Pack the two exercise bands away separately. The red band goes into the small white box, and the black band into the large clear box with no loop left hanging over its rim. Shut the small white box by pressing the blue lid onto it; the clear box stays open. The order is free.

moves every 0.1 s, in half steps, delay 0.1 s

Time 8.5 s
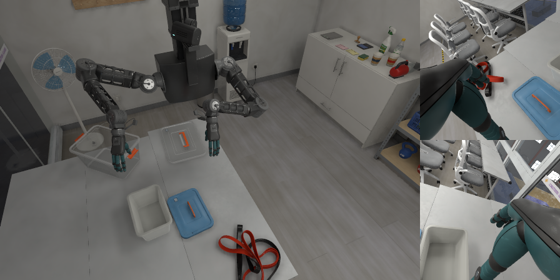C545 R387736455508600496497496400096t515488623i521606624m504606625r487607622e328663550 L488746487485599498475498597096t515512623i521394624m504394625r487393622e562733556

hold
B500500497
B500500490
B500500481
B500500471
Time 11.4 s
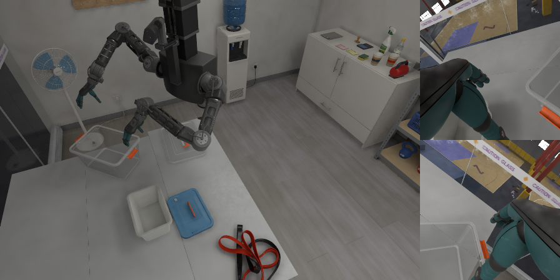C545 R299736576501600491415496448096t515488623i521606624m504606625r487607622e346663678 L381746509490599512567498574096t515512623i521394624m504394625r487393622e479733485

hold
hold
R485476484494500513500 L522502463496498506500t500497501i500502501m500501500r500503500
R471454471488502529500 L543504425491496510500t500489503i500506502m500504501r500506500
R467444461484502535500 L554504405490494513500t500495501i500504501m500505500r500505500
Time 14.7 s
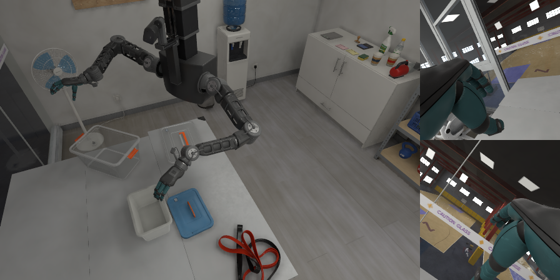C545 R277706556441574467437433461096t515488623i521606624m504606625r487607622e334681672 L437740408458584467534549580051t515487624i521420625m504420625r488419622e543725491

L617472406499474503500e503518512
L633478408499474503500e504520516
L650486416499474503500e507520517
L662496426501472504500e509520518
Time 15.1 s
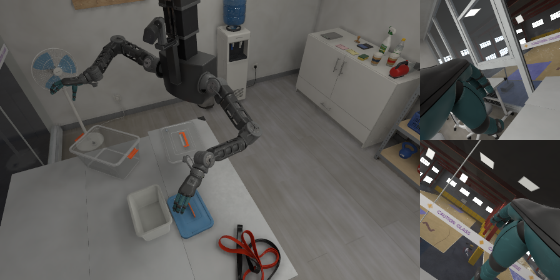C545 R277706556441574467437433462096t515488623i521606624m504606625r487607622e334681672 L462734388463583459519550584051t515487624i521420625m504420625r488419622e544729494

L671504438503472503500e509520518
L676514451505472502500e507520519
L677524463506472504500e508520520
L672532478507474506500e511518522
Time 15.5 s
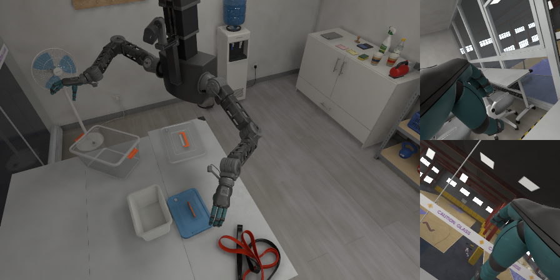C545 R277706556442574467437433461096t515488623i521606624m504606625r487607622e334681672 L498734374470583454501548588051t515487624i521420625m504420625r488419622e546733498

L665538492507476506500e511518522
L657538504508478503500e511514522
L643540512508480503500e510512520
L625540517506484504500e509512518
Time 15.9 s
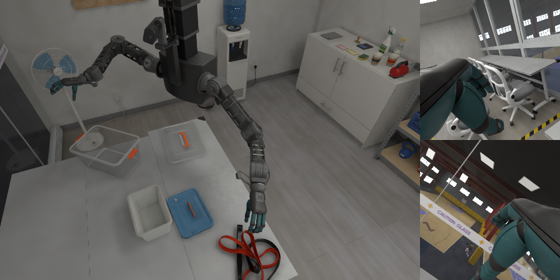C545 R277706556442574467437433461096t515488623i521606624m504606625r487607622e334681672 L534742371474585454483543589051t515487624i521420625m504420625r488419622e548736502

L607538520504486505500e509510516
L587532519504488505500e506508515
L567526516503490503500
L546518514503492501500
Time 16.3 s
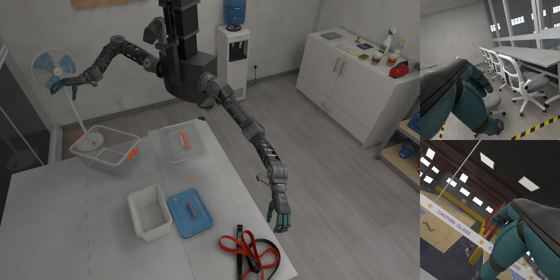C545 R277706556442574467437433461096t515488623i521606624m504606625r487607622e334681672 L558750375475585454472539588051t515487624i521420625m504420625r488419622e550738506

L527510509
hold
hold
hold
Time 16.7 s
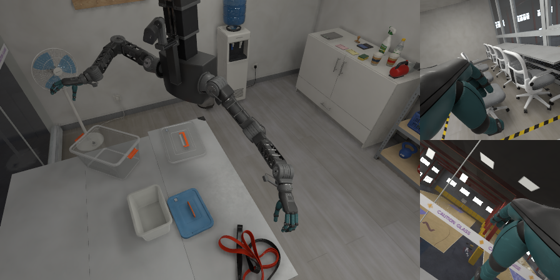C545 R277706556442574467437433461096t515488623i521606624m504606625r487607622e334681672 L565753377476586454469538587051t515487624i521420625m504420625r488419622e551738507

hold
hold
R500504500 L500504500
R500512500e500510500 L500512500e497514499
R500524500e500524500 L500524500e497526499
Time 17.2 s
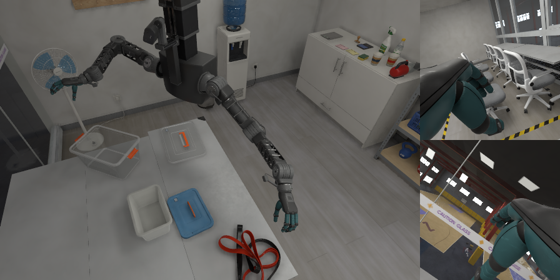C545 R277706556441574467437433462096t515488623i521606624m504606625r487607622e334681672 L564753377477586454469538587051t515487624i521420625m504420625r488419622e551738507

R500532500e500534500 L500532500e499534498
R500538500e500538500 L500538500e500538500
R500546500e500540500 L500546500e500542500
R500552500e500542500 L500552500e498544501
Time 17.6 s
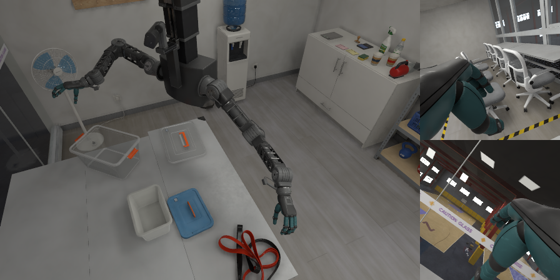C545 R277713556442574467437433461096t515488623i521606624m504606625r487607622e334687672 L564759377476586454469538587051t515487624i521420625m504420625r488419622e551745507

R500546500e500542500 L500546500e500542500
R500544500e500542500 L500544500e500542500
R500538500e500542500 L500538500e500540500
R500540500e500540500 L500540500e500540500
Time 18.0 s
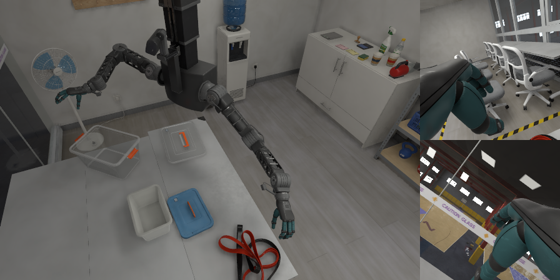C545 R277723556442574467436433462096t515488623i521606624m504606625r487607622e334696672 L564769377477586454469538587051t515487624i521420625m504420625r488419622e551754507

R500538500e500540500 L500538500e500540500
R500542500e500540500 L500542500e500542500
R500540500e500540500 L500540500e500542500
R500542500e500542500 L500542500e500542500
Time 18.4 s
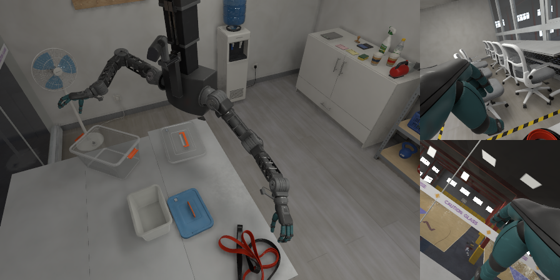C545 R277731556442574467436433462096t515488623i521606624m504606625r487607622e334705672 L565778377477586454469538587051t515487624i521420625m504420625r488419622e550763507

R500540500e500542500 L500540500e500540500
R500540500e500540500 L500540500e500540500
R500538500e500540500 L500538500e500540500
R500540500e500542500 L500542500e500540500
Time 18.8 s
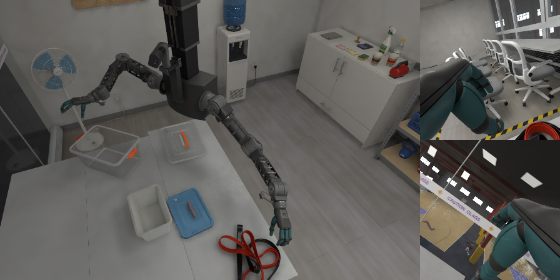C545 R277740556442574467437433462096t515488623i521606624m504606625r487607622e334714672 L565787377477586454469538587051t515487624i521420625m504420625r488419622e550772507

R500540500e500540500 L500540500e500540500
R500538500e500538500 L500538500e500540500
R500540500e500540500 L500538500e500540500
R500540500e500540500 L500540500e500540500
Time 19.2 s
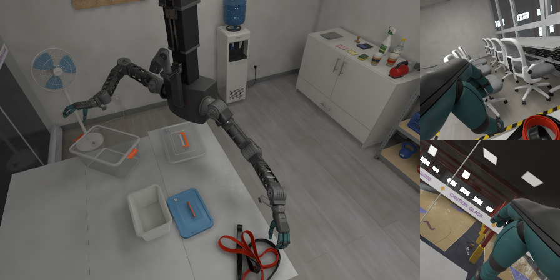C545 R277749556442574467436433461096t515488623i521606624m504606625r487607622e334722672 L564795377476586454469538587051t515487624i521420625m504420625r488419622e550780507

R500540500e500540500 L500542500e500540500
R500540500e500540500 L500540500e500540500
R500540500e500540500 L500540500e500540500
R500540500e500540500 L500538500e500540500
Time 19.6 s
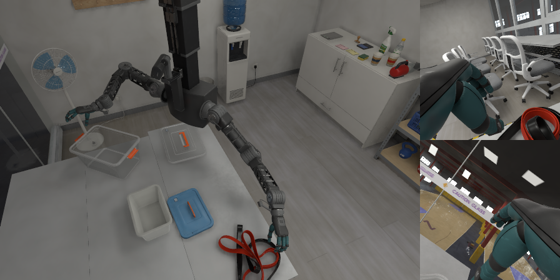C545 R277757556442574467437433461096t515488623i521606624m504606625r487607622e334731672 L564804377477586454469538587051t515487624i521420625m504420625r488419622e550789507

R500538500e500540500 L500538500e500540500
R500540500e500540500 L500540500e500540500
R500536500e500540500 L500538500e502538499
R500530500e501538502 L500530500e502536499
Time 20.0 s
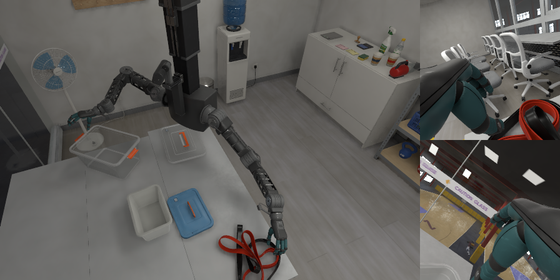C545 R277766556442574467437433462096t515488623i521606624m504606625r487607622e334739672 L564812377477586454469538587051t515487624i521420625m504420625r488419622e550798507

R500520500e501532502 L500520500e502530499
R500512500e501516502 L500510500e502516499
Re500504500
hold
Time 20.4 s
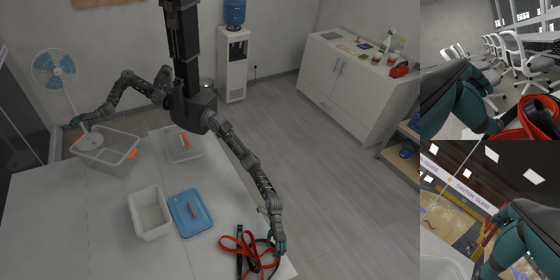C545 R277770556442574467437433462096t515488623i521606624m504606625r487607622e334746672 L564817377476586454469538587051t515487624i521420625m504420625r488419622e551804507

hold
hold
hold
L494518491t500497500i500502500m500501500r500503500
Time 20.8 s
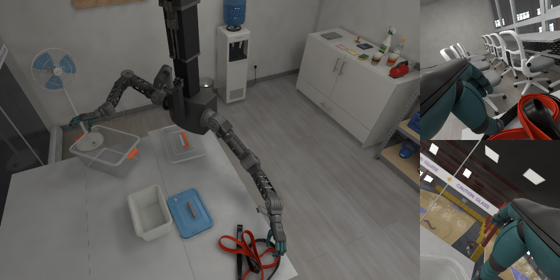C545 R277771556441574467437433461096t515488623i521606624m504606625r487607622e334746672 L564817377477586454469538587051t515487624i521420625m504420625r488419622e551803507

L491536484t500489499i500506500m500503500r500506500
L488544481t500495500i500505500m500505500r500505500
L488542481t500497500i500502500m500502500r500505500
L488544481503500501500t501487498i500508499m500505499r500504500
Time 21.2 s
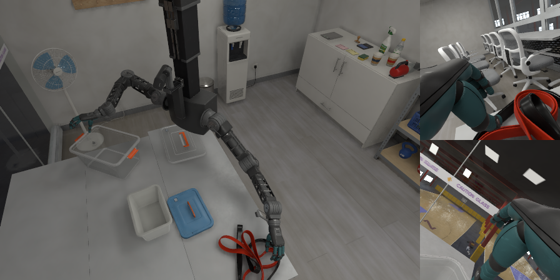C545 R277771556441574467437433461096t515488623i521606624m504606625r487607622e334746672 L563824374476586455469538587040t515480624i521425625m504424625r488424622e549804505

L490544480t500497500i500505500m500505500r500504500
L491546482500498500500t500499500r500503500
L490550487t499502500m500499500
L492554490t500494499i500503499m500501500
